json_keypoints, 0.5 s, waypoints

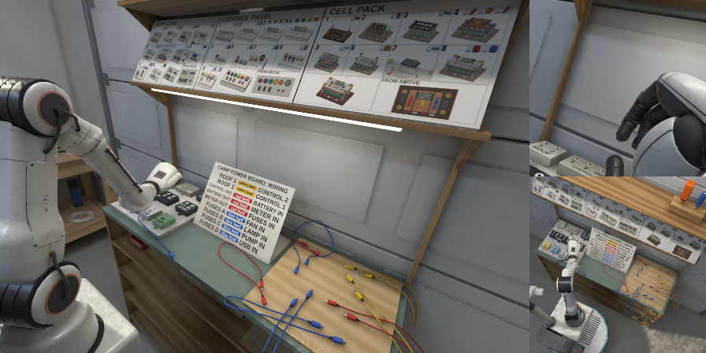R 602 335 178, 55 51 -66, 72 10 69, 10, tips 24 44 154, 25 89 157, 9 62 105, -14 57 94, -31 55 84. Base. Camera 11 -547 662, 78 48 -40, 55 -83 6
{"arm": {"points": [535.7, 273.2, 256.8, 591.4, 333.0, 167.6, 612.9, 336.1, 188.2], "thumb": [24.3, 44.3, 154.4], "index": [24.7, 89.0, 156.6], "middle": [9.3, 62.0, 105.2], "ring": [-14.3, 57.1, 94.1], "little": [-30.8, 55.4, 84.2]}, "base": [0.0, 0.0, 0.000]}

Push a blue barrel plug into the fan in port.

{"arm": {"points": [472.2, 253.2, 259.7, 545.7, 244.3, 164.0, 566.9, 249.8, 184.5], "thumb": [24.1, 44.1, 154.6], "index": [24.5, 88.8, 156.3], "middle": [9.2, 62.1, 105.5], "ring": [-14.4, 57.2, 93.3], "little": [-30.4, 55.3, 84.2]}, "base": [-0.1, -0.1, 0.000]}
